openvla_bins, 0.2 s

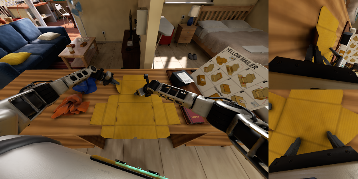R 52 17 681, -26 14 96, 89 -34 29, 88. L -134 -45 710, 70 35 63, 71 -45 -54, 7. Base. Head 14 50. Camera 1348, 0 -65 -76

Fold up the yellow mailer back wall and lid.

128 128 128 128 128 128 205 128 129 129 128 128 128 18 128 128 128 128 128
